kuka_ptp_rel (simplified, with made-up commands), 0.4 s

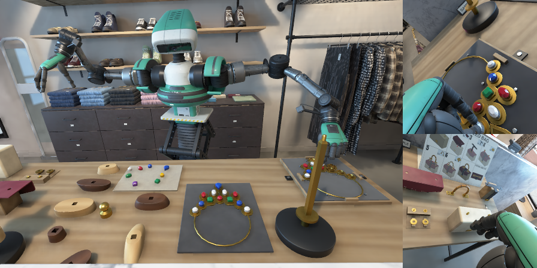R joints 94 83 -52 115 -105 98 -135, 449 -391 312, 0 0 -100, 94 -34 0, 96, tips 15 -12 123, 21 106 124, 4 106 125, -13 107 122, -28 104 102. L joints 71 113 -89 84 131 -37 -44, 324 677 41, 1 -1 -100, -100 -8 -1, 0, tips 16 -37 124, 17 -54 125, 6 -44 74, -10 -40 66, -21 -39 59. Torso joints 246. Base. Camera 1065 452 421, -88 -29 -38, -31 95 -3

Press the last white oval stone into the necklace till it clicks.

R: PTP_REL {A1 -0.13, A2 0.13, A3 -0.08, A4 0.03, A5 0.00, A6 -0.20, A7 -0.01}
L: PTP_REL {A1 -0.02, A2 -1.55, A3 -2.47, A4 -1.53, A5 0.97, A6 2.56, A7 0.49}
L: SET_thumb({thumb_x 0.2, thumb_y -2.7, thumb_z -1.0})
L: SET_index({index_x -0.3, index_y 1.7, index_z -0.3})
L: SET_middle({middle_x 0.1, middle_y 0.1, middle_z -4.5})
L: SET_ring({ring_x 0.1, ring_y 0.4, ring_z -4.7})
L: SET_little({little_x 0.5, little_y 0.1, little_z -3.0})
